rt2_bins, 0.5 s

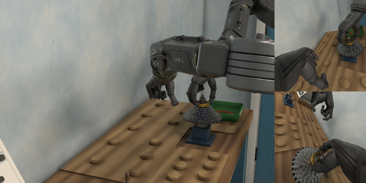R 411 9 127, 0 1 -100, 82 58 0, 37, tips 13 13 104, 20 62 105, 5 63 105, -8 36 47, -18 35 43. L 469 178 166, -18 -21 -96, -74 67 -1, 30, tips 12 -10 91, 13 -69 92, 5 -37 63, -8 -34 55, -18 -33 50. Base. Camera 155 1147 498, 37 -88 -28, -92 -39 -1

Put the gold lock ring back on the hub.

0 128 128 128 128 128 128 58 126 102 131 129 147 130 128 149 131 128 128 132 128 128 130 128 128 128 128 128 128 160 128 128 128 128 128 128 128 128 128 128 128 128 128 128 128 128 128 128
